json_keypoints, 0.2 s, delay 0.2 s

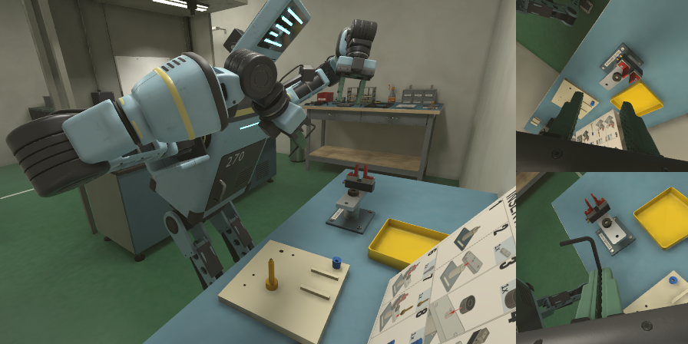R 393 -176 290, 15 69 -70, 88 -41 -22, 3. L 410 160 352, -3 -38 -92, 92 36 -17, 47. Base. Camera 625 -714 434, -51 79 -34, 85 53 -4
{"right": {"points": [375.7, -259.0, 374.9, 382.9, -170.9, 292.9, 403.4, -180.4, 287.7]}, "left": {"points": [413.3, 205.9, 462.5, 441.0, 172.4, 345.8, 379.5, 148.0, 357.5]}, "base": [0.0, 0.0, 0.000]}

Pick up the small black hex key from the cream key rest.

{"right": {"points": [391.2, -177.8, 384.7, 400.7, -84.0, 309.8, 420.4, -87.8, 310.3]}, "left": {"points": [424.4, 149.0, 473.4, 430.7, 102.2, 360.2, 410.2, 63.8, 386.3]}, "base": [-0.1, -0.2, 0.000]}
